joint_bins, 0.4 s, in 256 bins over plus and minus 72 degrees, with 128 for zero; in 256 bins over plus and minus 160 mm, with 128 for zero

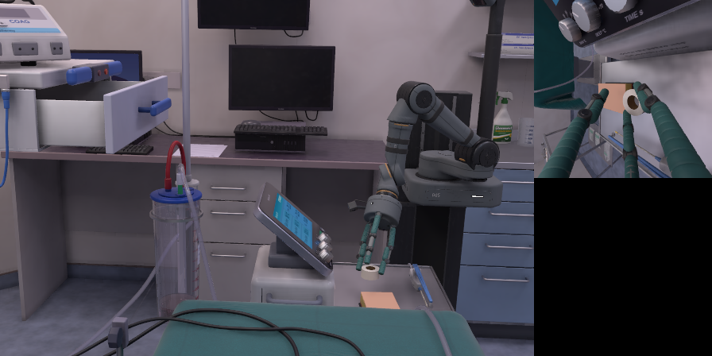R joints -31 99 45 128 114 47 25, 497 -260 98, 66 -24 -71, -63 -69 -35, 57. Torso joints 720. Base. Camera 2118 -444 728, -97 -6 -24, -7 100 2

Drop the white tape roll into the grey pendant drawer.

156 107 92 136 87 118 174 90 128 128 128 128
